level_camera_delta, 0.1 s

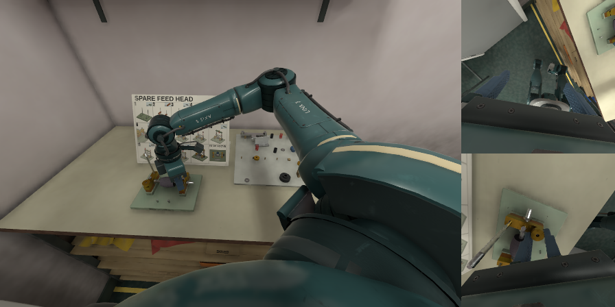R -174 411 334, -1 100 -1, 52 0 -86, 25. L -316 167 1, 0 100 0, 74 0 67, 110. Base. Head -42 40. Camera 1332, 0 64 77, 100 0 0

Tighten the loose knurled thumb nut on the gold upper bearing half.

R500500500499502499475 L500500500 B500500500 E501500
